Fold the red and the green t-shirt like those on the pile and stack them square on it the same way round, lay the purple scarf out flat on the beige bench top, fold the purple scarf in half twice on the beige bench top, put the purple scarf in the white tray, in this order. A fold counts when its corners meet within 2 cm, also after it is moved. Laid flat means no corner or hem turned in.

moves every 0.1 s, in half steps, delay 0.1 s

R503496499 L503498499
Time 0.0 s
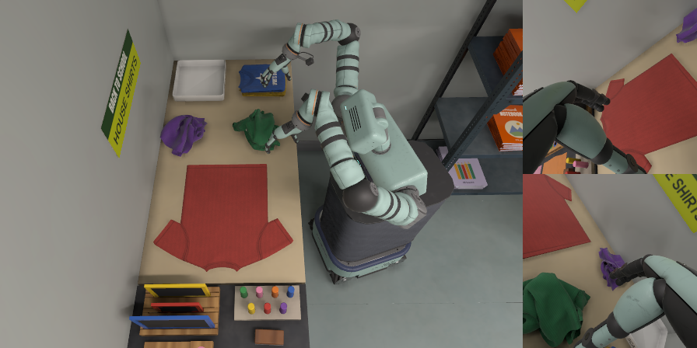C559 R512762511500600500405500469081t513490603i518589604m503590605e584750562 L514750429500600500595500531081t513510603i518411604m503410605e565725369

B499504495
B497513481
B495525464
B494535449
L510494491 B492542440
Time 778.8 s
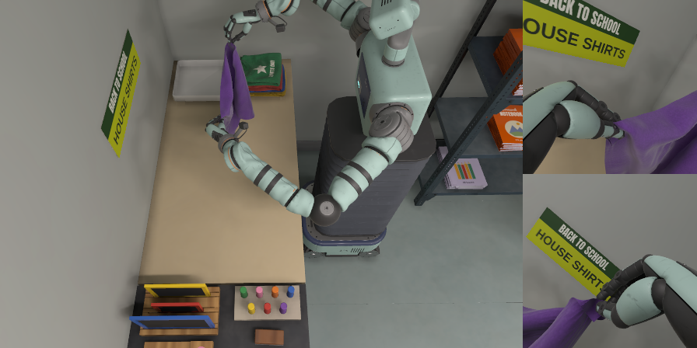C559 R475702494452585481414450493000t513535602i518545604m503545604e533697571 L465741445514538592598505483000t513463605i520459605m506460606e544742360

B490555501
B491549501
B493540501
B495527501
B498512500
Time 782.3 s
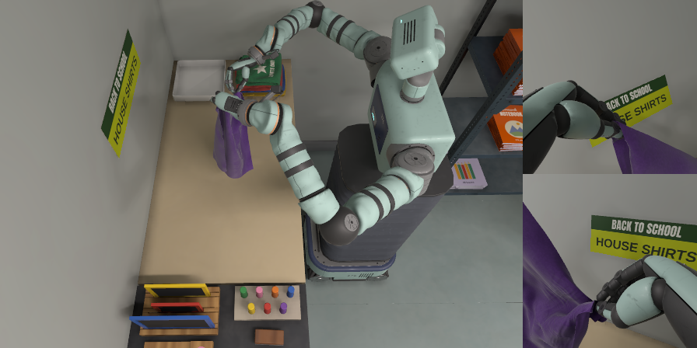C559 R477727464486567427402478499000t513535602i518545604m503545604e546725555 L472686421464574556587549491000t513464605i520459605m506460606e543698338

R500520475480498489500 L519442519488488517500
R501514479484498490500 L516452516493492515500
R501510485489498494500 L511468510495494509500
R501504490 L507482504496496505500
hold
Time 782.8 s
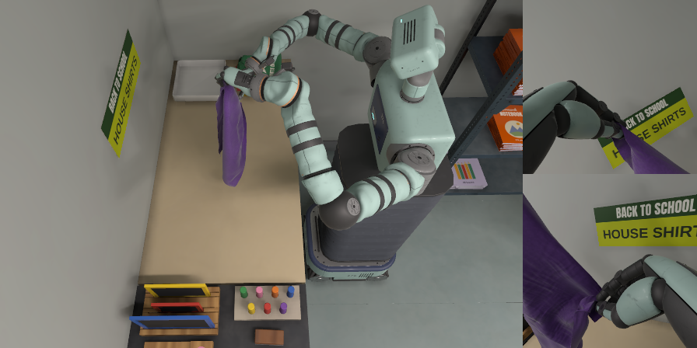C559 R476732459492557418401486499000t513535602i518545604m503545604e545730553 L475675425451574547581558493000t513464605i520459605m506461606e543692343

hold
hold
hold
hold
R503498497 L504498495
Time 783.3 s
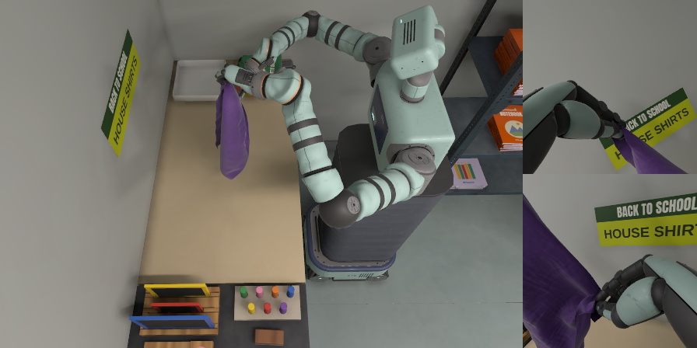C559 R476732458492557418401486499000t513535602i518545604m503545604e545730553 L475674425450573546580559494000t513464605i520459605m506461606e543691343

hold
hold
L503496499
hold
hold
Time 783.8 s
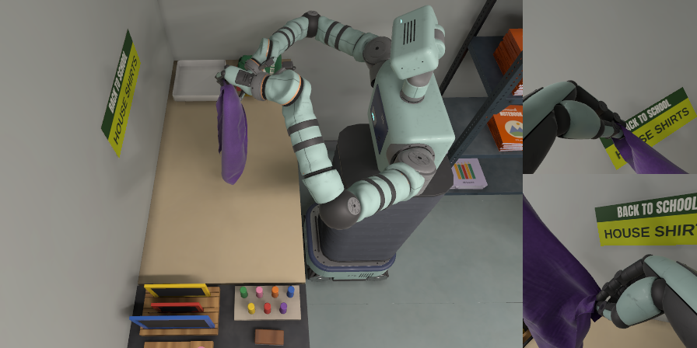C559 R476732458492557418401486499000t513535602i518545604m503545604e544730552 L475674424450573546581559494000t513464605i520459605m506461606e543691343

hold
hold
Rt502513495i499490496
Rt501504498i499497499m500503500
Rt500491501i499509500m500511501
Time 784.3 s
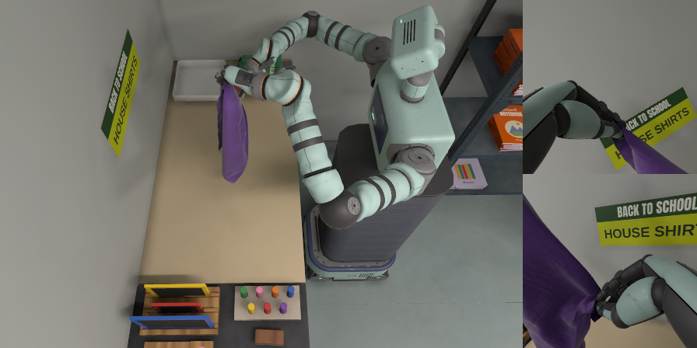C559 R476732458492557418401486499000t513535602i519545604m503545604e544730552 L475674425450573546581559494000t513464605i520459605m506461606e543691343

Rt500484502i499515501m500514501
Rt500482502i500516501m500513501
Rt500488501i500510501
Rt500495500
Rt500499500
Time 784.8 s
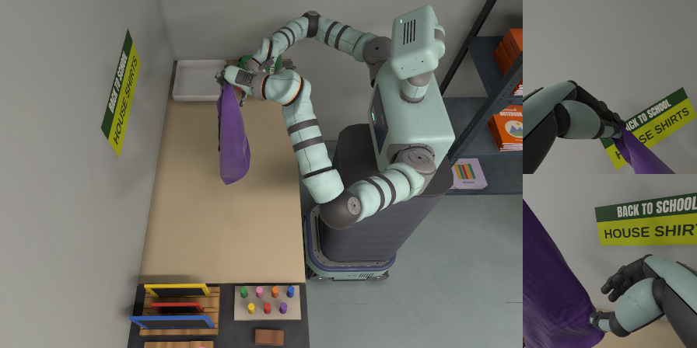C559 R476732458492557418401486499028t513519604i518560605m503559605e544730553 L475674425450573546581559494000t513464605i520459605m506461606e543691343

hold
hold
hold
hold
hold
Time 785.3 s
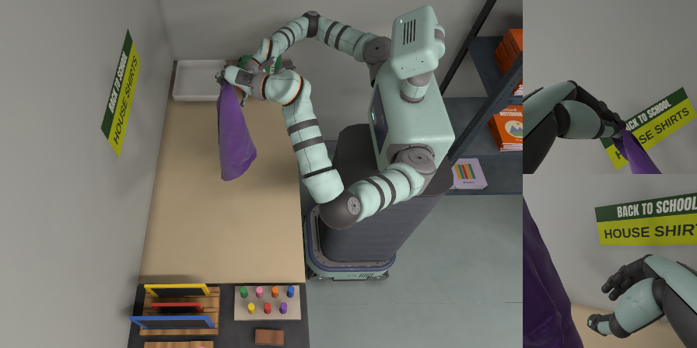C559 R476732458492557418401486499030t513518604i518561605m503561605e544730552 L475674425450573546581559494000t513464605i520459605m506461606e543691343

hold
R504500501498500499500
R502508511494500498500
R502516524488498498500
R503526535482498496500
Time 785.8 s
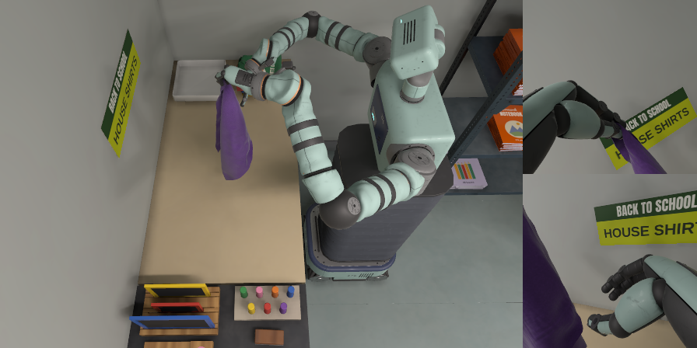C559 R476733459493555417401487500030t513518604i518561605m503561605e545731553 L475674424450573546581559494000t513464605i520459605m506461606e543691343

R502532539479498495500
R502536539478498497500
R502538539480498497500
R502538537480498495500
R502540537480498495500
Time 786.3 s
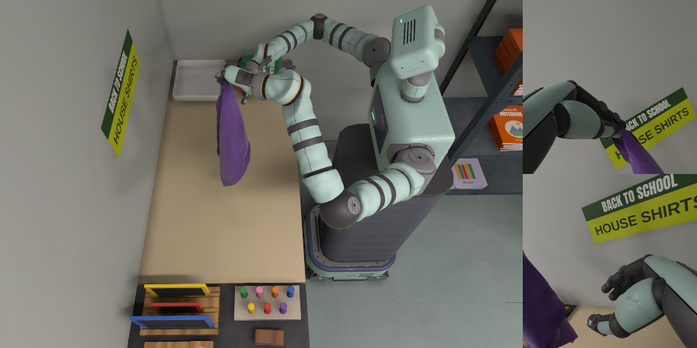C559 R476742469496539408400490500030t513518604i518561605m503561605e554739560 L475674425450573546581559493000t513464605i520459605m506461606e543691343

R501542534482498496500
R502544530482498496500
R503544522482498498500
R502544513482500498500
R502546505480500495500
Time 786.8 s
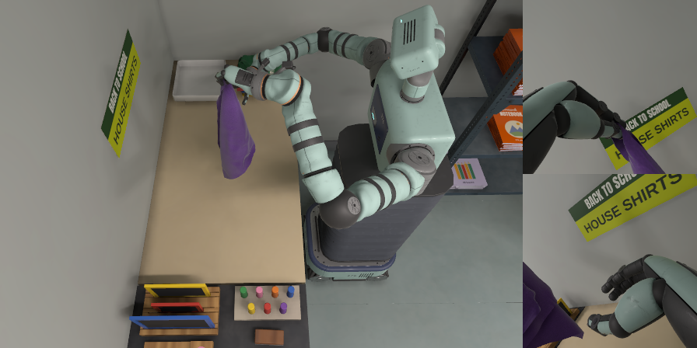C559 R476754478499521402400494499030t513518604i518561605m503561605e562756558 L475674425450573546581559493000t513464605i520459605m506461606e543691343

R501548496481500494500
R499550491483500494500
R499548489482500496500
R500536487486500497500
R501524490492500497500
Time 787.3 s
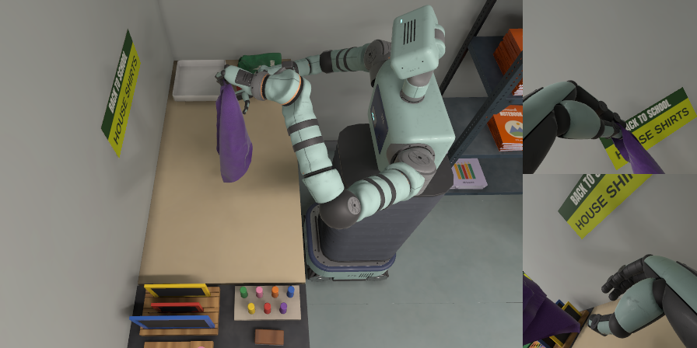C559 R476768478500504400400499500030t513518604i518561605m503561605e567775547 L475674425450573546581559494000t513464605i520459605m506461606e543691343

R502510494
hold
R503496499500500500500
hold
hold
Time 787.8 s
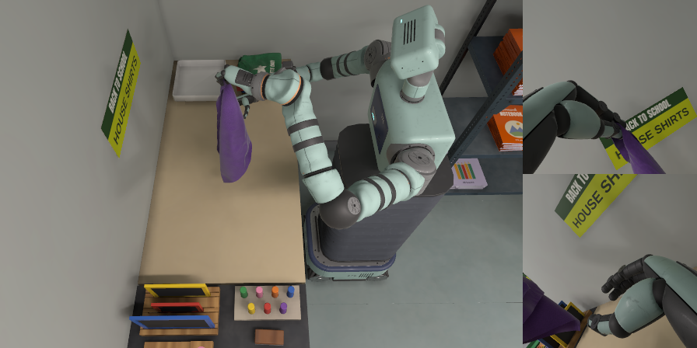C559 R476771476500500400400500500030t513518604i518561605m503561605e568778544 L475674425450573546581559494000t513464605i520459605m506461606e543691343

hold
hold
hold
hold
hold
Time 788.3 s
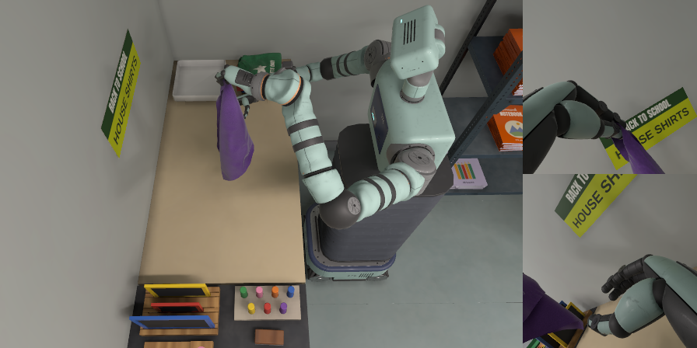C559 R476771476500500400400500500030t513518604i518561605m503561605e568778544 L475674425450573546581559494000t513464605i520459605m506461606e543691343

hold
hold
hold
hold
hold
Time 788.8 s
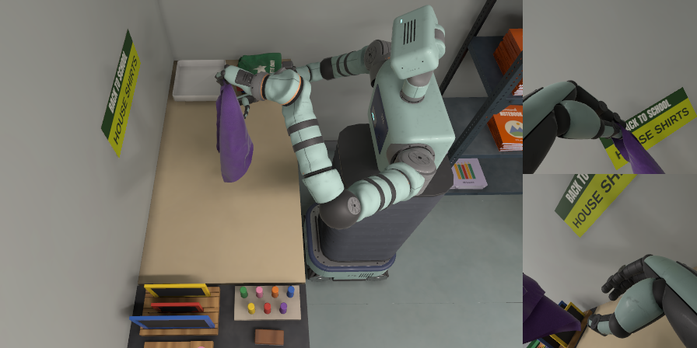C559 R476771476500500400400500500030t513518604i518561605m503561605e568778544 L475674425450573546581559494000t513464605i520459605m506461606e543691343

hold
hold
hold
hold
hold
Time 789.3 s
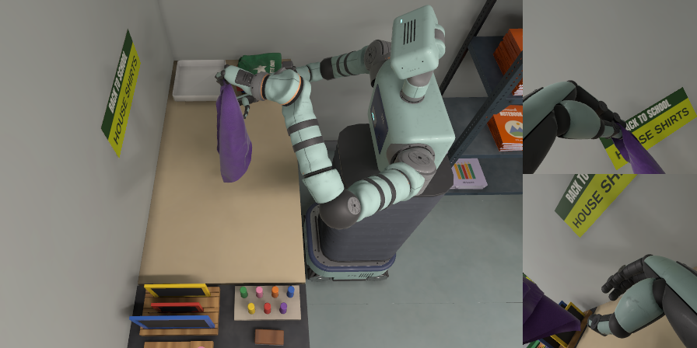C559 R476771476500500400400500500030t513518604i518561605m503561605e568778544 L475674425450573546581559494000t513464605i520459605m506461606e543691343

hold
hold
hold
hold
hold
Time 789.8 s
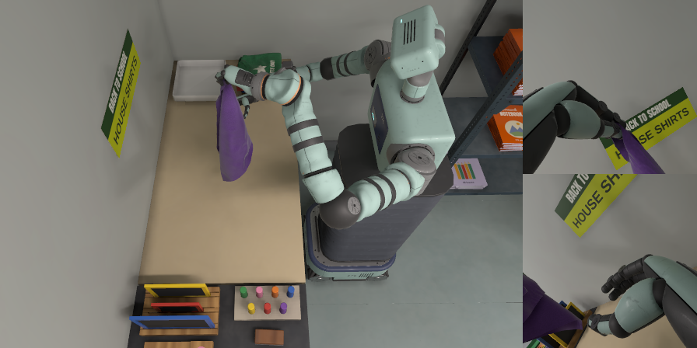C559 R476771476500500400400500500030t513518604i518561605m503561605e568778544 L475674425450573546581559494000t513464605i520459605m506461606e543691343

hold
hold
R504492499 L505498498498508499500
R509488499500498500500 L506500496496514499500
R511486498498496499500 L507500492496518499500
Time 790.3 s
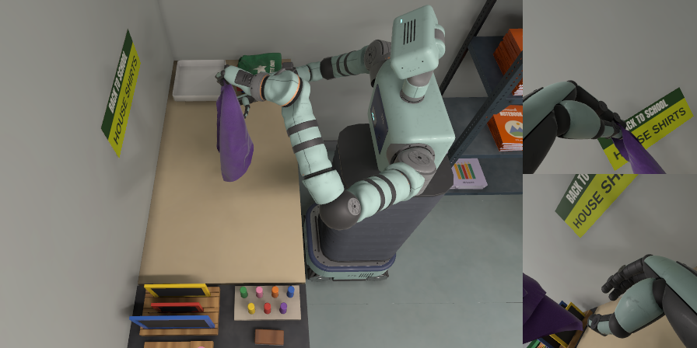C559 R476770476501500400400500499030t513518604i518561605m503561605e568778544 L475675424452574547581558490000t513464605i520459605m506461606e543692342

R513484498 L510500491496524499500
R516482497497498501500 L509502492494526498500
R514482496497496501500 L509500492494524500500
R511482498 L508502494494524498500
R514482496497498501500 L508500494494526498500
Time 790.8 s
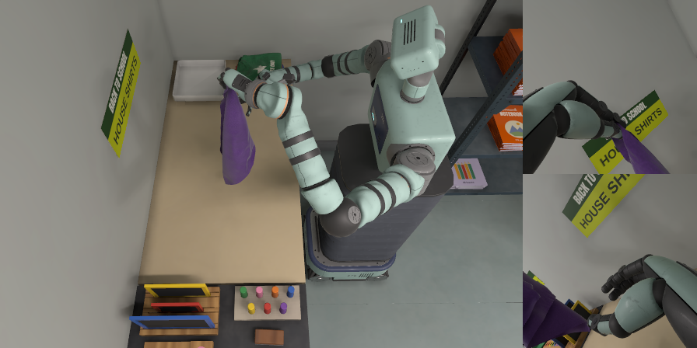C559 R479767476504498400400500496030t513518604i518561605m503561605e569777546 L477676423464577552577556470000t513464605i520459605m506460606e543695340

R514484496497496501500 L508502494492526497500
R512484496 L508502494492524497500
R510484495498498499500 L508502496494524500500
R510484497498498499500 L508500496493526502500
R510484495497496501500 L508500496493526502500
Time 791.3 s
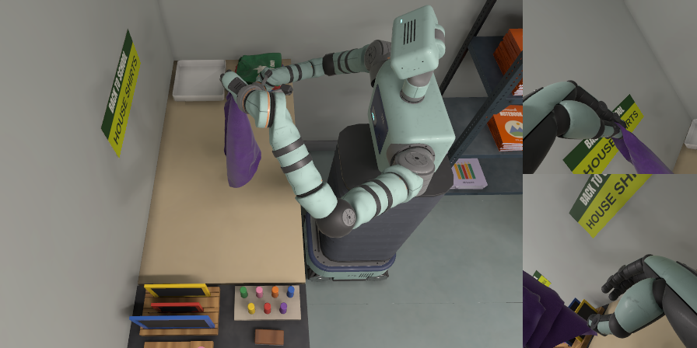C559 R482763475506496400400500494030t513518604i518561605m503561605e570776548 L479677421478581554568553449000t513464605i520459605m506460606e541699341

R511486493 L506502496494524500500
R511486493498498499500 L506500494496524501500
R510486495498498499500 L508500496495524502500
R511486493497498501500 L508500496493524502500
R509486492497498501500 L508500496493526502500
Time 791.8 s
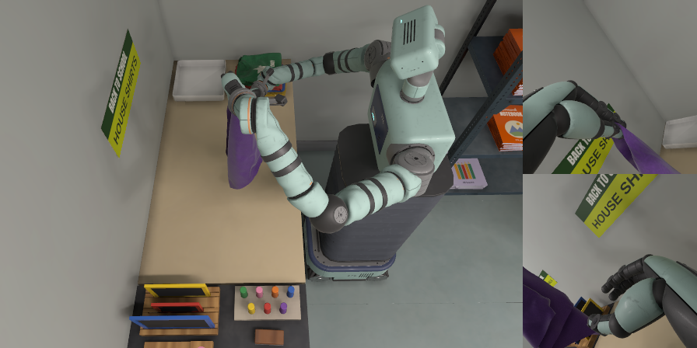C559 R484760473508495400400500492030t513518604i518561605m503561605e570775549 L480678420490584553553550431000t513463605i520459605m506460606e538701345

R509486492498498499500 L508500496493526502500
R510488491498498499500 L505500498493524502500
R508488490498496499500 L507500498493524502500
R508488490 L507500498493524502500
R507490492497498501500 L505500498496518501500
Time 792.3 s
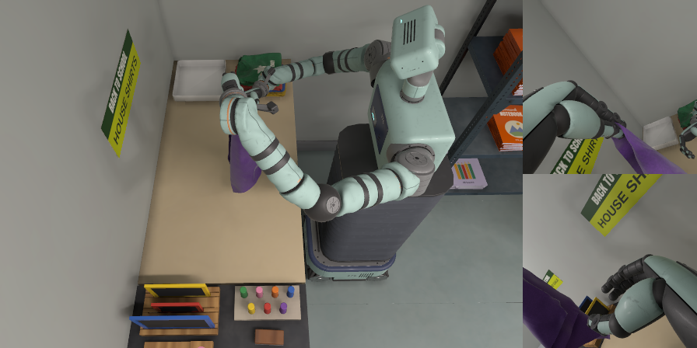C559 R486757471511493401401500489030t513518604i518561605m503561605e569774549 L482679420501587549534546418000t513463605i520459605m506460606e535700351

R504492495 L505498498496512501500e489502526
R503494497
hold
L503498499500500500500
hold
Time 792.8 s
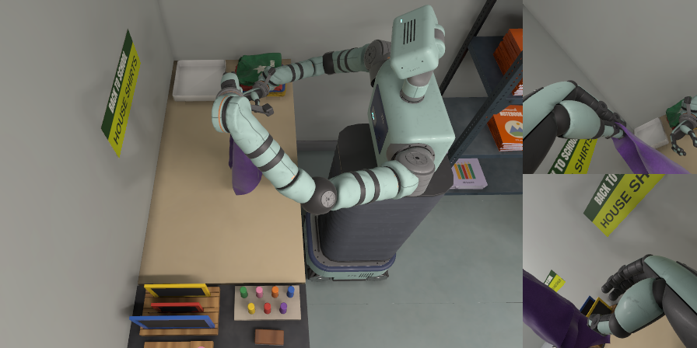C559 R486756470511492401401500489030t513518604i518561605m503561605e569775549 L482679419504589546527544414000t513463605i520459605m506460606e533700356

hold
hold
hold
hold
hold
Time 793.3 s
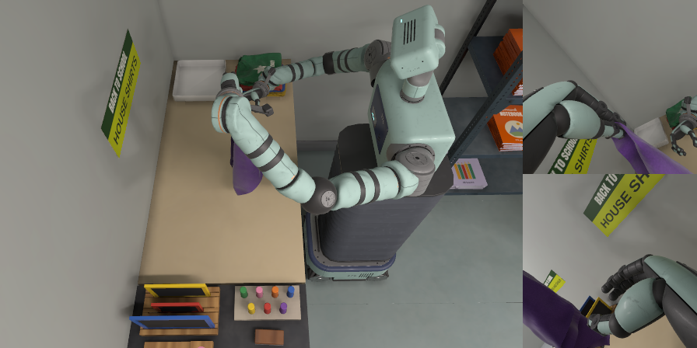C559 R487756470511492401401500489030t513518604i518561605m503561605e569775549 L482679419504589546527544414000t513463605i520459605m506460606e533700356

hold
hold
hold
hold
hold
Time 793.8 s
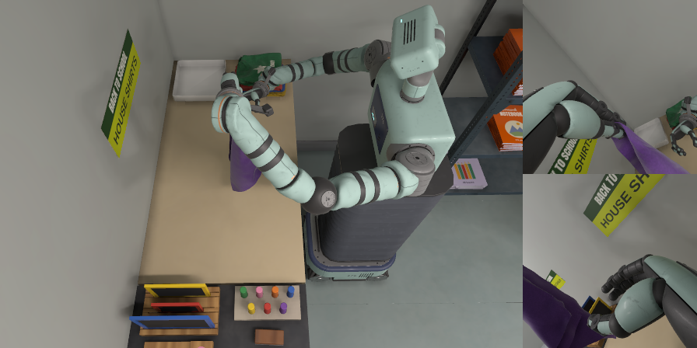C559 R487756470511492401401500489030t513518604i518561605m503561605e569775549 L482679419504589546527544414000t513463605i520458605m506461606e533700356

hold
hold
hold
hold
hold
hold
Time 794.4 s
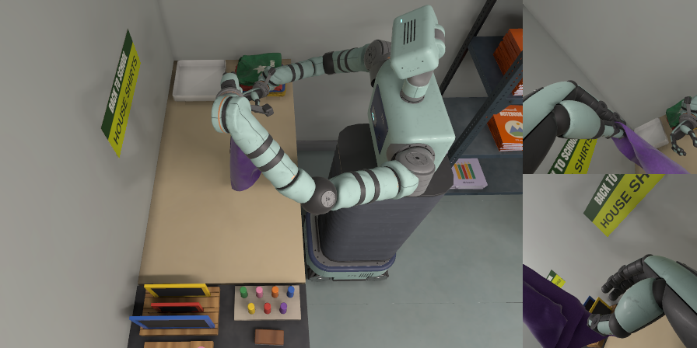C559 R487756470511492401401500489030t513518604i518561605m503561605e569775549 L482679419504589546527544414000t513463605i520458605m506461606e533700356

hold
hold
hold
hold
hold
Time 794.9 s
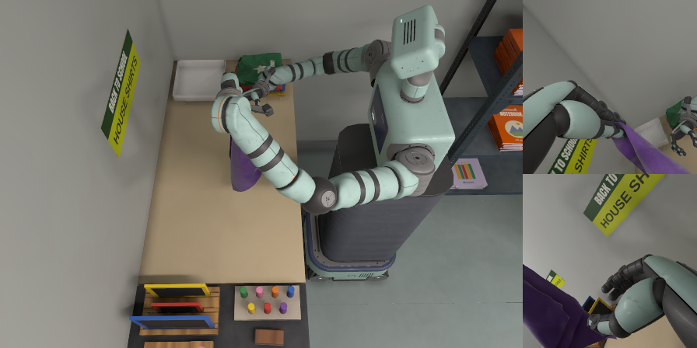C559 R487756470511492401401500489030t513518604i518561605m503561605e569775549 L482679419504589546527544414000t513463605i520458605m506461606e533700356

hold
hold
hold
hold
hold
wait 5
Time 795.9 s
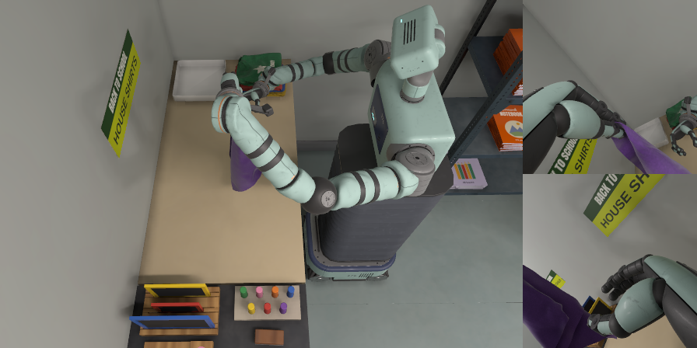C559 R487756470511492401401500489030t513518604i518561605m503561605e569775549 L482679419504589546527544414000t513463605i520458605m506461606e533700356

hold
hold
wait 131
L513496500
L521496501500502500500
L527498501502502501500
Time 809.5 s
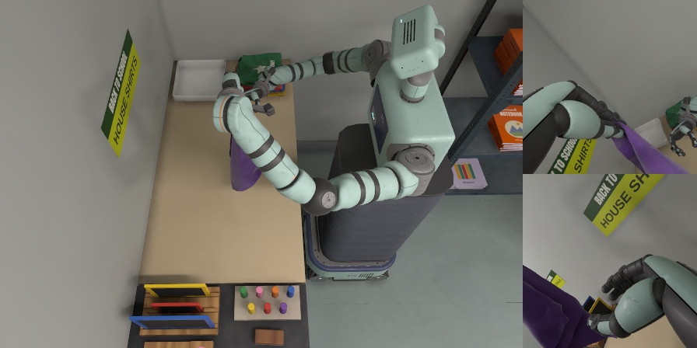C559 R486756470511492401401500489030t513518604i518561605m503561605e569775549 L483679419504589546527544414000t513463605i520458605m506461606e533700355

L532498500502502501500
L532496498502502501500
L532496500502502501500
L533498503502504501500
L534496501
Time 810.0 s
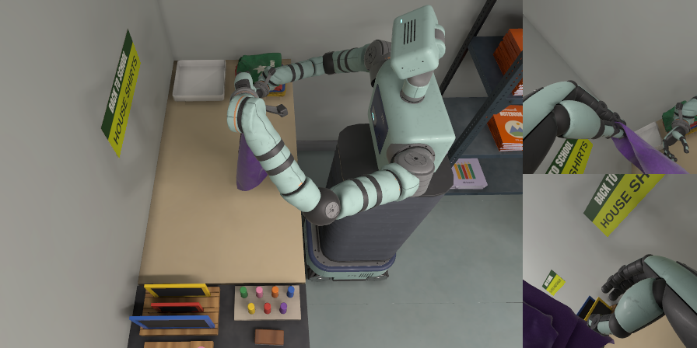C559 R487756470511492401401500489030t513518604i518561605m503561605e569775549 L491679420504588547525545414000t513463605i520458605m506461606e534703350

L532496500
L532496500502504501500
L534496501
L531498502
L525498502503502499500
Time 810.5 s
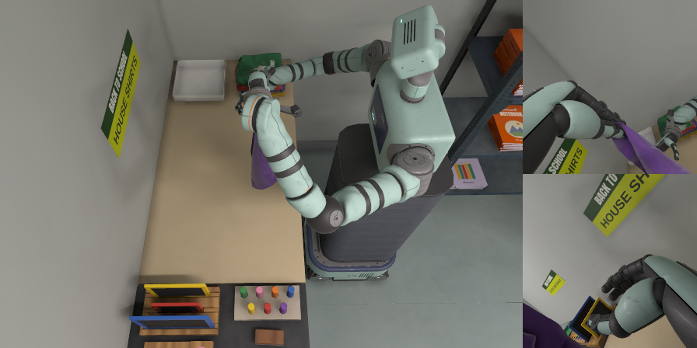C559 R487756470511492401401500489030t513518604i518561605m503561605e569775549 L499679420505587548522546414000t513464605i520459605m506461606e536705346

L519496500
L511496499500502500500
hold
hold
hold
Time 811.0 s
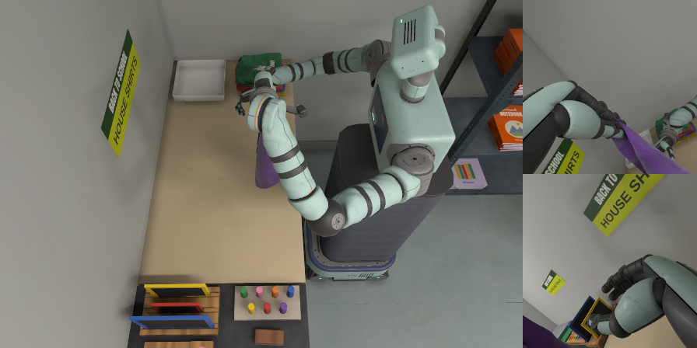C559 R486756470511492401401500489030t513518604i518561605m503561605e569775549 L502679421506587549522547414000t513464605i520458605m506461606e537705344

hold
hold
hold
hold
hold
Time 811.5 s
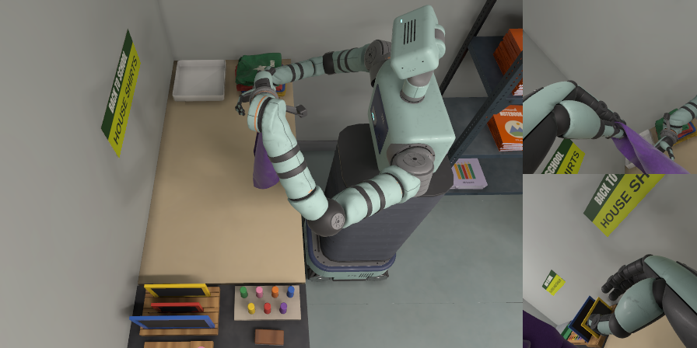C559 R487756470511492401401500489030t513518604i518561605m503561605e569775549 L502679421506587549521547414000t513464605i520458605m506461606e537705344

hold
hold
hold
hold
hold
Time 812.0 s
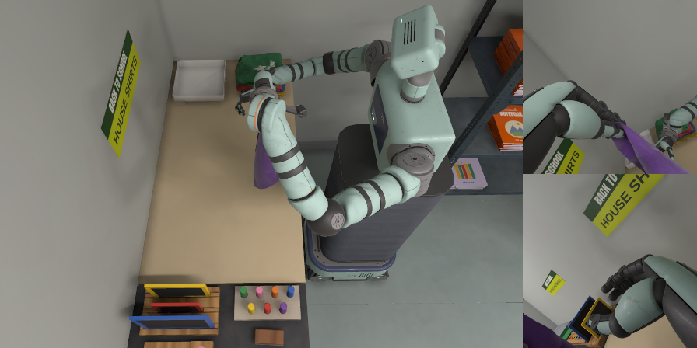C559 R487756470511492401401500489030t513518604i518561605m503561605e569775549 L502679421506587549521547414000t513464605i520458605m506461606e537705344

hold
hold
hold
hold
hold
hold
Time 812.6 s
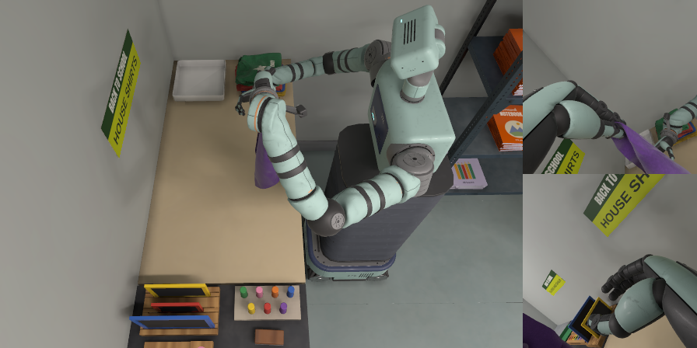C559 R487756470511492401401500489030t513518604i518561605m503561605e569775549 L502679421506587549522547414000t513464605i520458605m506461606e537705344

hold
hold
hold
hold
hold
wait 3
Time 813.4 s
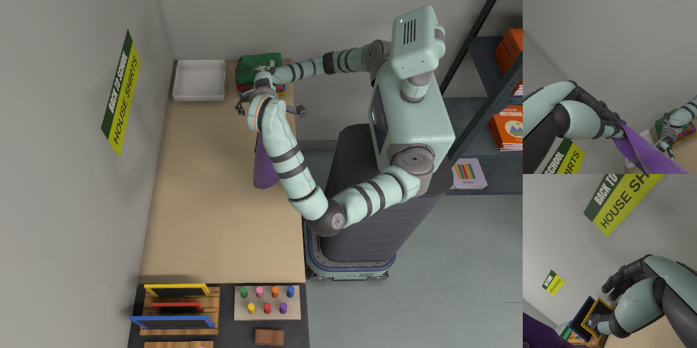C559 R487756470511492401401500489030t513518604i518561605m503561605e569775549 L502679421506587549521547414000t513464605i520458605m506461606e537705344

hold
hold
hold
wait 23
R505500491496494499500t500497500i500502500m500503500
R508502482494488498500
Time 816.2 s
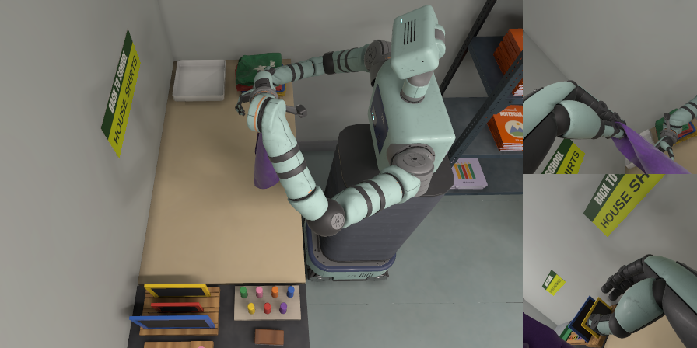C559 R487756469513490401401500487031t513517604i518561605m503561605e569775548 L502679421506587549521547414000t513464605i520458605m506461606e537705344

R509504473492484497500i500502500
R510506470493480496500
R511508468492478497500
R511508468491480497500
R513508468491480497500
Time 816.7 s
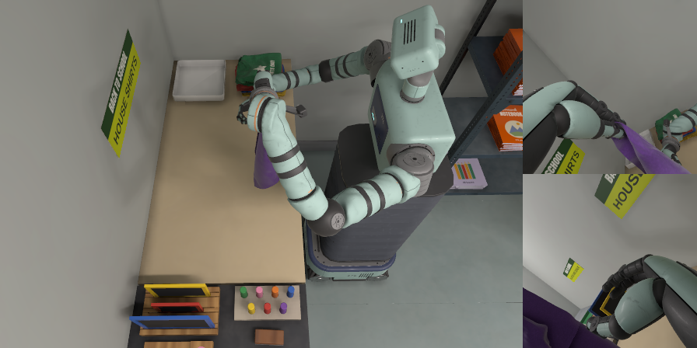C559 R489758462529483406404501471036t512515604i518563605m503564605e566778541 L502679421506587549522547414000t513464605i520458605m506461606e537705344

R513506468491478497500e481516458
R511506468491478497500e481518449
R512508466493478496500e482516447
R512508466493478496500e484514448
R511506468492480497500e484510448
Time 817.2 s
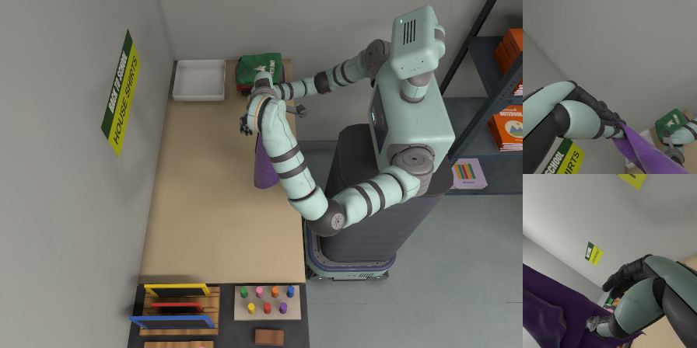C559 R493761454547474415413501451036t512515604i518563605m503564605e561783529 L502679421506587549522547414000t513464605i520458605m506461606e537705344

R510504476492484497500e487506458
R508502484494490498500e491504471
R505500491e494502485
R503498499500498500500
hold
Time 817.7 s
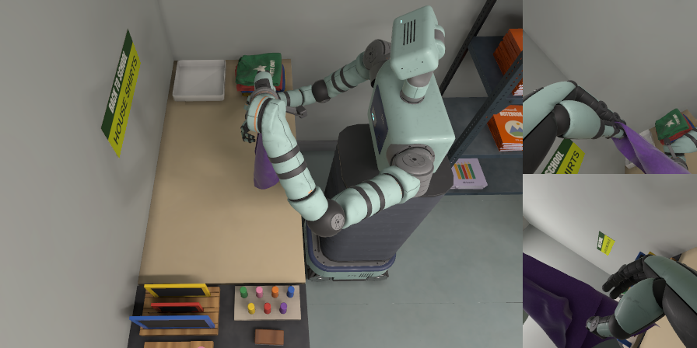C559 R494762449555469422418500442036t512515604i518563605m503564605e559785520 L502679420506587549522547414000t513464605i520458605m506461606e537705344

hold
R506494496t500497500i500503500m500503500
R508492490501498503500t500496500i500504500m500504500
R509490486501496503500
R510488484502496501500
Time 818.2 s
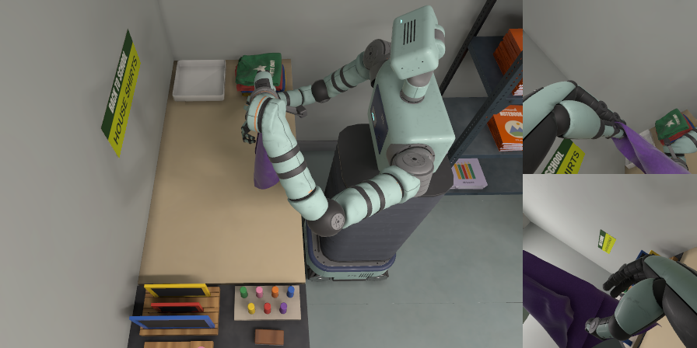C559 R495762447556470423419500441041t512513604i518566605m503566605e559785520 L502679421506587549522547414000t513464605i520458605m506461606e537705344

R510486482502496501500
R512486483501494503500
R513488481501494503500
R512488483502496501500
R512488483504496501500
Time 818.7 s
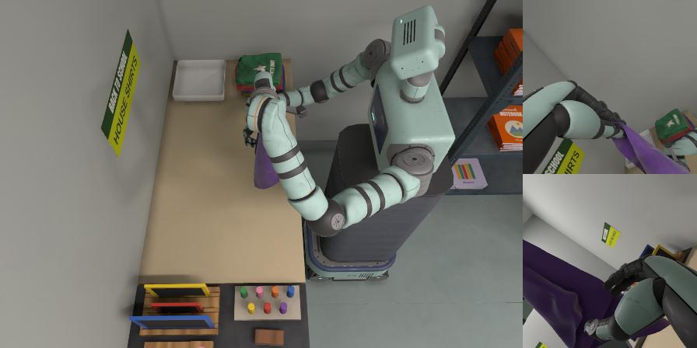C559 R498759442560471425422500437043t512511604i518567605m503567605e557784518 L502679421506587549522547414000t513464605i520458605m506461606e537705344

R512490483503494503500
R514490484501494503500
R514488484501496503500
R514488484501496503500
R514490484
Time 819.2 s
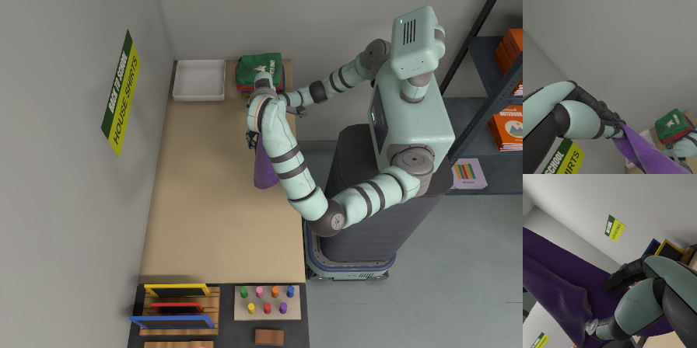C559 R501757437564474428425500434043t512511604i518567605m503567605e555783517 L502679420506587549522547414000t513464605i520458605m506461606e537705344

R514490484500498500500
R515490486
R517490487
R518492485
R518492485
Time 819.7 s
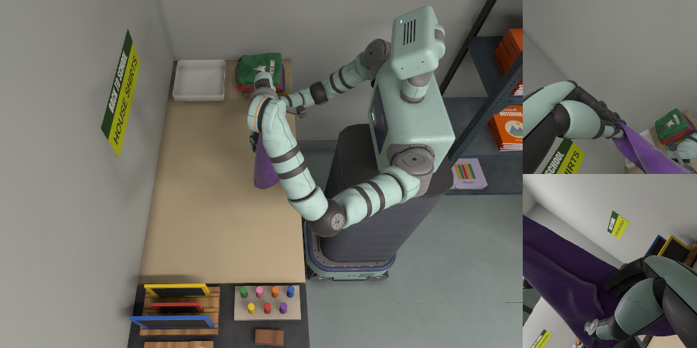C559 R505755433565474428426500433043t512511604i518567605m503567605e556784516 L502679420506587549521547414000t513464605i520458605m506461606e537705344

R515492486
R514494490
R511496493
hold
hold
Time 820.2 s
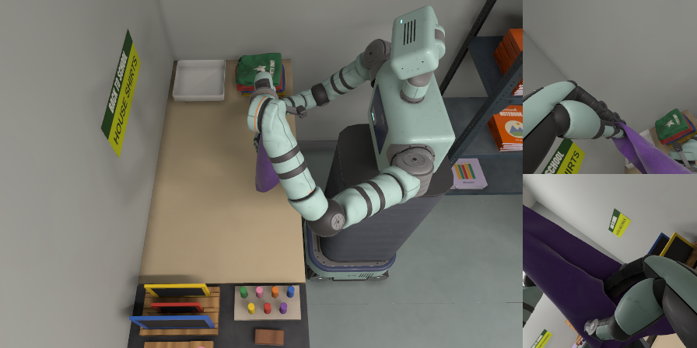C559 R508754430565474428426500433043t512511604i518567605m503567605e557785515 L502679420506587549521547414000t513464605i520458605m506461606e537705344

hold
hold
hold
hold
hold
